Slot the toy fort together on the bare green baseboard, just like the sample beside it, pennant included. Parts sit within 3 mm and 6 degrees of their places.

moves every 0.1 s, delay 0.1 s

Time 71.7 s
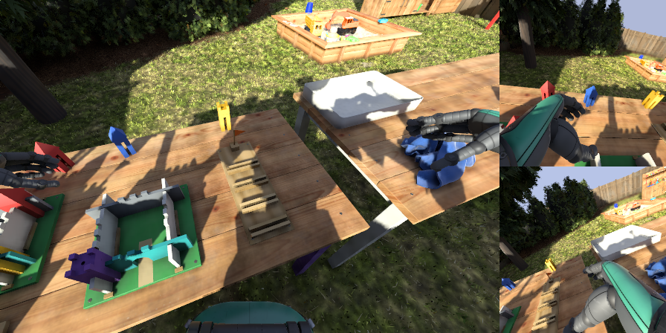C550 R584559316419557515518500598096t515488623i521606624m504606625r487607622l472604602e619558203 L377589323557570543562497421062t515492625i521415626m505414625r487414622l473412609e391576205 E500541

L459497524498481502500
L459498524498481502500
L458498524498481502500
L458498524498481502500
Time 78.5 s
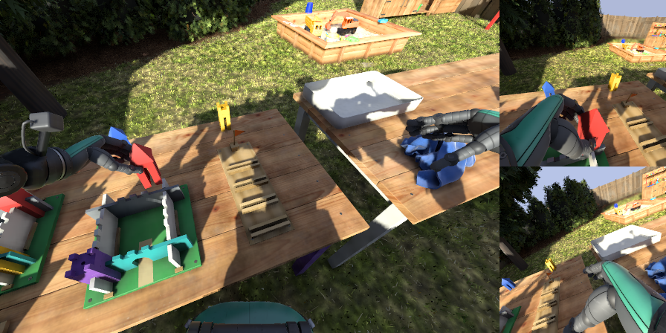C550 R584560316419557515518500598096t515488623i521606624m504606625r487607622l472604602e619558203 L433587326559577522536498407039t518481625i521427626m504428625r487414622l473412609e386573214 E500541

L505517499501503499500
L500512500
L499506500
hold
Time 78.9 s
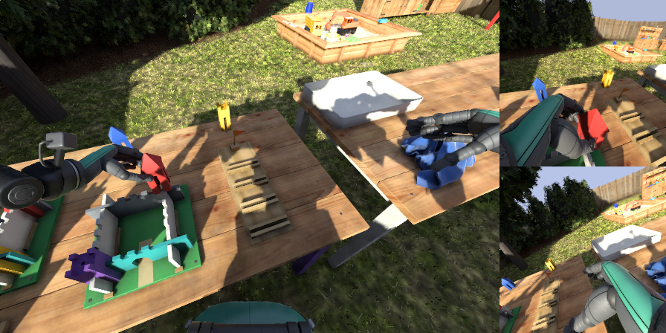C550 R584559316419557515518500598096t515488623i521606624m504606625r487607622l472604602e619558203 L435593325561577521534499406039t518481625i521427626m504428625r487414622l473412609e387574213 E500541

hold
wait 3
L498503499502501499500e500499494
L497506498504501498500e503500489
L497508498
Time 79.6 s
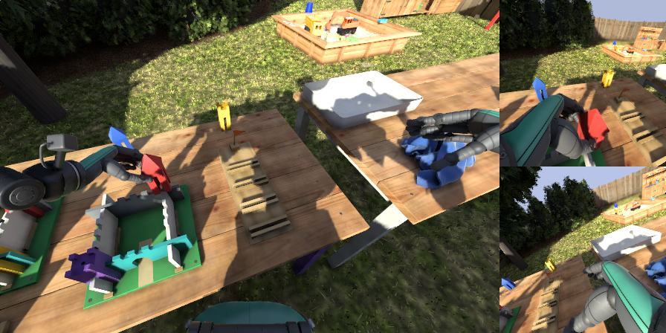C550 R584560316419557515518500598096t515488623i521606624m504606625r487607622l472604602e619558203 L434594325561576522533500406039t518481625i521427626m504428625r487414622l473412609e388574210 E500541

L499509499502500499500
L500510500
L500510500
L499515500
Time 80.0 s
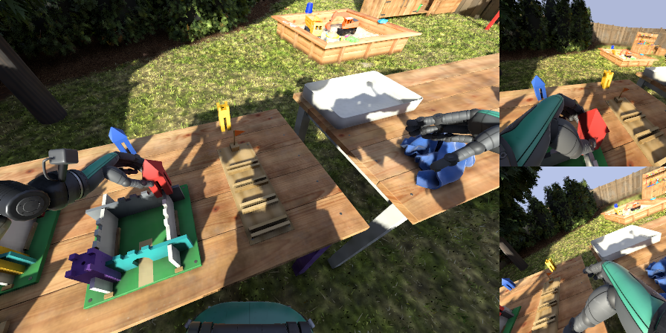C550 R584560316419557515518500598096t515488623i521606624m504606625r487607622l472604602e619558203 L434598325563574524533502406039t518481625i521427626m504428625r487414622l473412609e389575209 E500541

L499520500
L500523500
L500524500
L499521500
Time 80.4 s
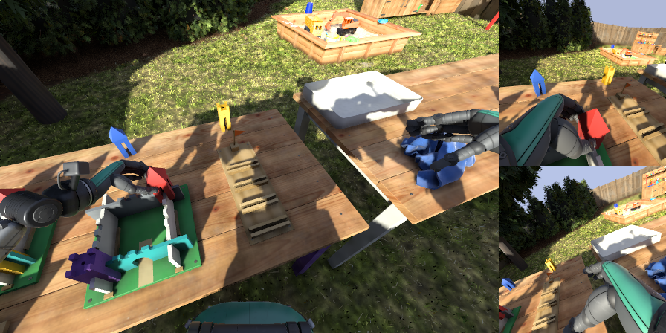C550 R584560316419557515518500598096t515488623i521606624m504606625r487607622l472604602e619558203 L434607325563574523533502406039t518481625i521427626m504428625r487414622l473412609e391577208 E500541

L499516500
L500512500
L500508500
L500504500
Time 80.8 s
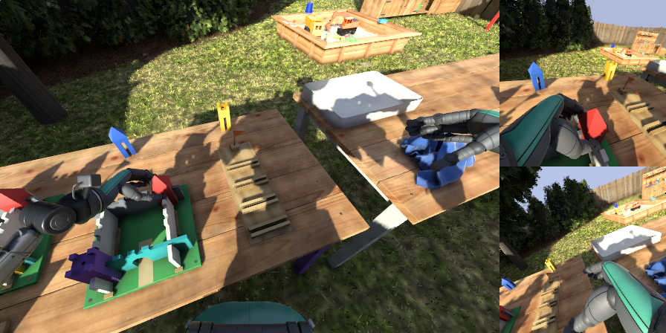C550 R584560316419557515518500598096t515488623i521606624m504606625r487607622l472604602e619558203 L434614325563574523533502406039t518481625i521427626m504428625r487414622l473412609e392578207 E500541

hold
L500501500t497492499m500502500
Lt497488497
Lt496485497m500504499
Lt496483496m500506498
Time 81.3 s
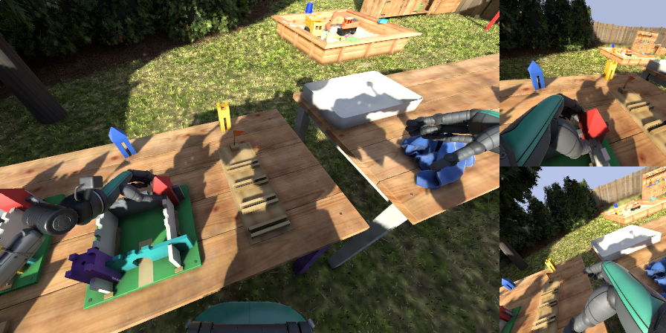C550 R584560316419557515518500598096t515488623i521606624m504606625r487607622l472604602e619558204 L434614325563574523533502406039t518481625i521426626m504427626r487414622l473412609e392578208 E500541

L500501500t498487498i500505499m500505498
Lt499496500i500502500m500502500
Lt500501500i500499500m500499500r500499500
Lt500502500i500499500m500499500r500498500l500498500
L501501500t500503500i500498500m500498500r500497500
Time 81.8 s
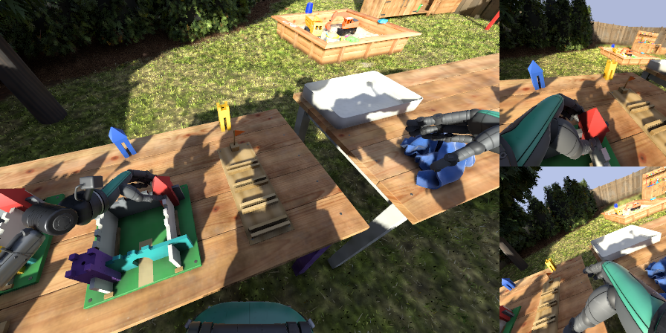C550 R584560316419557515518500598096t515488623i521606624m504606625r487607622l472604602e619558203 L434614325563574523533502406042t518482625i521425626m504425626r487413622l473412609e392578208 E500541

Lt499503500i500498500m500497500r500497500l500497499
L500499500t499506500i500494500m500493500r500494500l500495498
L494492498t497512499i500490499m500490499r500490500l500492497
L487483495t498509499r500493500
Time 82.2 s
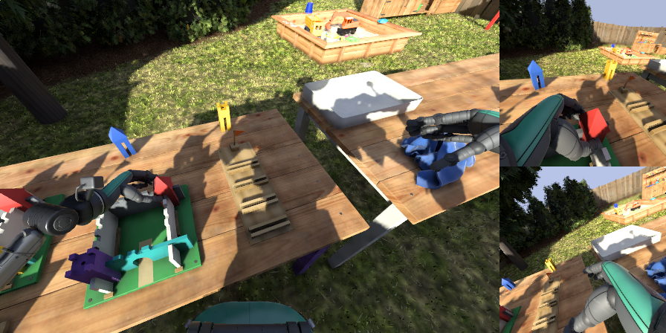C550 R584560316419557515518500598096t515488623i521606624m504606625r487607622l472604602e619558203 L433613324563574523533502406054t517488625i521419626m504419626r487407622l473408608e392577207 E500541

L482475492t498504500i500496500r500498500l499495498
L480468493i500499500r500503500l499499500
L480465502500499500500r500504500l500502501
L480466512499497500500r500504500l500503501
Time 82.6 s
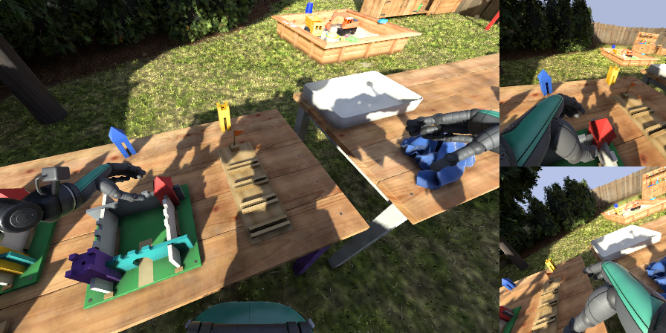C550 R584560316419557515518500598096t515488623i521606624m504606625r487607622l472604602e619558204 L424601323562574524534502406063t516492625i521415625m504414625r487406622l472404607e388571205 E500541

L474478524499495501500r500504500l500504501
L467491531499494501500r500505500l500504501e486490527
L463499535499493500500r500505500l500503501e486489528
L463501535500493500500r500504500l500503501
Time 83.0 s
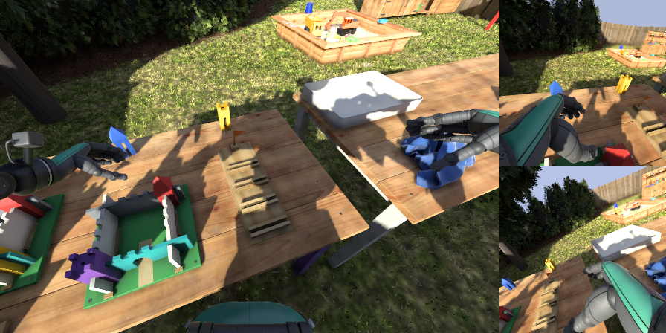C550 R584560316419557515518500598096t515488623i521606624m504606625r487607622l472604602e619558203 L411595335560575528541501409063t516492625i521415625m504414625r487411622l472409608e382567215 E500541

L463501535500492500500r500503500l500503501
L463501535499492500500
L463502535499492501500
L463502535500492501500
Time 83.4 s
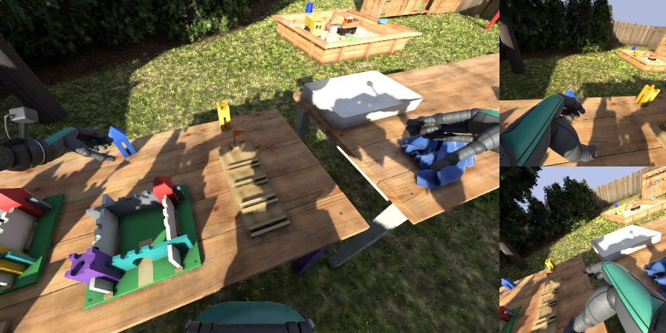C550 R584559316420557515518500598096t515488623i521606624m504606625r487607622l472604602e619558203 L395596351556576533551500414063t515492625i521415625m504414625r487414622l472412609e379563228 E500541

L463502535500492501500
L463502535499492501500
L463504535499492501500
L465507534500492500500
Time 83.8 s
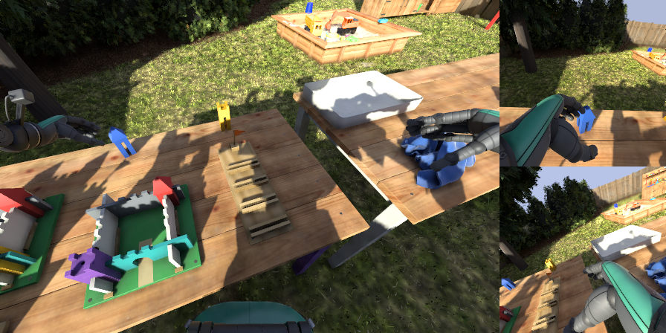C550 R584559316420557515518500598096t515488623i521606624m504606625r487607622l472604602e619558203 L379596366552577538560499420063t515492625i521415625m504414625r487414622l472412609e382564244 E500541

L472514528500494500500
L480521521500496501500
L490522511500497501500
L497519504
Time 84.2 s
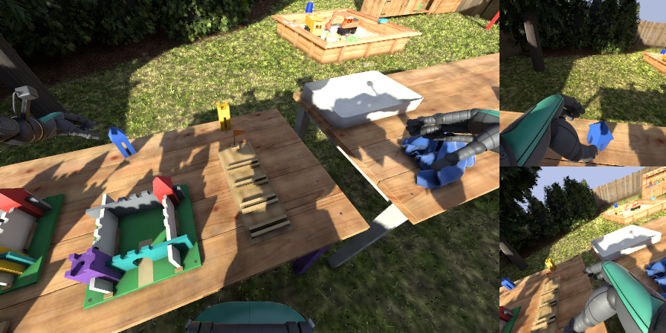C550 R584559316420558515518500598096t515488623i521606624m504606625r487607622l472604602e619558203 L370603375550576541565498424063t515492625i521415625m504414625r487414622l472412609e388566255 E500541

L501513500
L501507500
hold
hold
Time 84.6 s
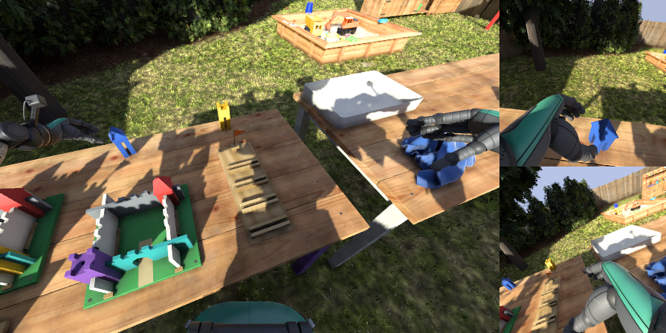C550 R584559316419557515518500598096t515488623i521606624m504606625r487607622l472604602e619558203 L370607375549577541565499424063t515492625i521415625m504414625r487414622l472412609e389568256 E500541

hold
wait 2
L507506503
L513513507
L514518510
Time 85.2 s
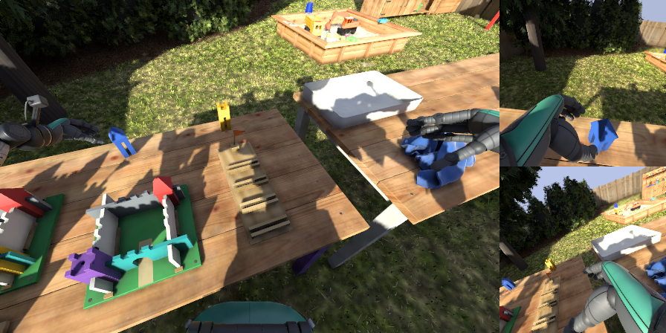C550 R584559316419557515518500598096t515488623i521606624m504606625r487607622l472604602e619558204 L372609376549577541565499424063t515492625i521415625m504414625r487414622l472412609e391569257 E500541

L512519511
L511516509
L508512506
L504506503
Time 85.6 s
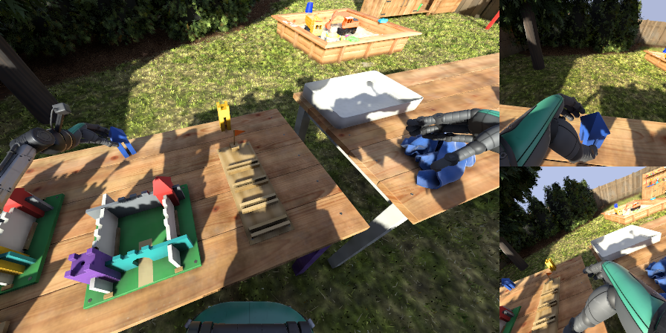C550 R584559316419557515518500598096t515488623i521606624m504606625r487607622l472604602e619558203 L377616380549577541565499424063t515492625i521415625m504414625r487414622l472412609e395571261 E500541

hold
hold
Lt500495499i500508500m500507500
Lt502484500i500510501m500508501
Li500509500m500508501
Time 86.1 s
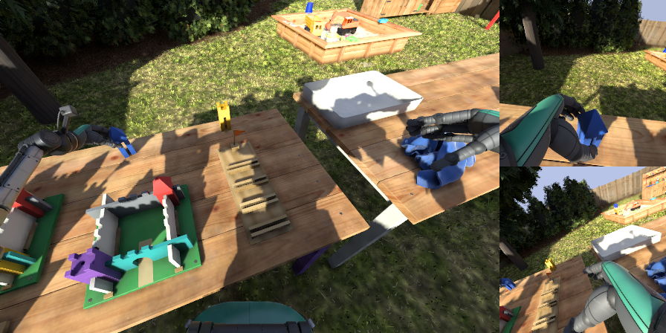C550 R584559316419557515518500598096t515488623i521606624m504606625r487607622l472604602e619558203 L378617381549577541565499424057t516490624i521418625m504417625r487414622l472412609e395571261 E500541

Li500508500m500508500
Li500506499m500507499
Lt500493499i500510499m500508499
Lt500491498i500511498m501509498
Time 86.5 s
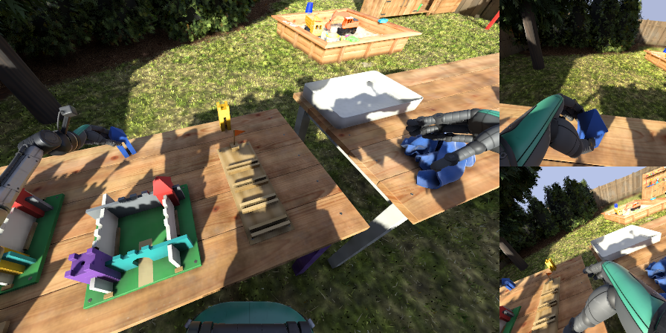C550 R584559316419557515518500598096t515488623i521606624m504606625r487607622l472604602e619558203 L378617381549577541565499424041t517481625i521425626m504425626r487414622l472412609e395571261 E500541

Li500511498m501509498
Li499511498m501510498
Lm500510498
hold
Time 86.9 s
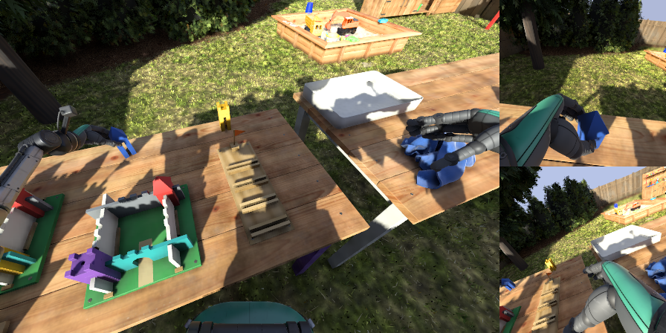C550 R584559316419557515518500598096t515488623i521606624m504606625r487607622l472604602e619558203 L378617381549577541565499424039t517484625i521429625m504429625r487414622l472412609e395571261 E500541

hold
L500489500
L501479497500501500500
L504473484500503500500
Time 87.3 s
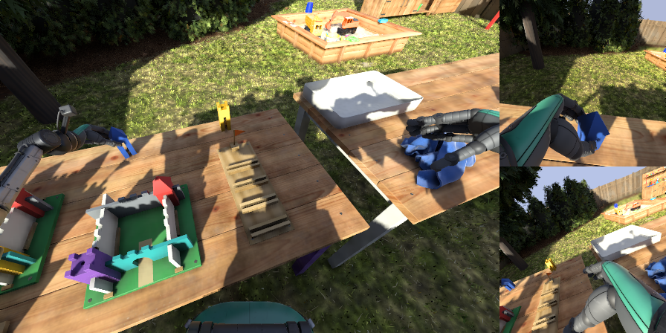C550 R584559316419557515518500598096t515488623i521606624m504606625r487607622l472604602e619558203 L378614380549577541565499424039t517485625i521430625m504430626r487414622l472412609e394570260 E500541

L509473468500505500500
L512475457500507500500
L514478452500508500500
L516480450500508500500
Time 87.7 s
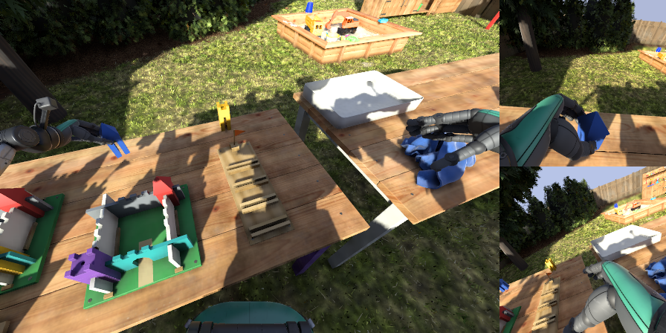C550 R584559316419557515518500598096t515488623i521606624m504606625r487607622l472604602e619558203 L381604366552577538560499420039t517485625i521430625m504430626r487414622l472412609e383567242 E500541

L517480451499509499500
L517480452499509499500
L516480451500509499500
L515481450500509500500
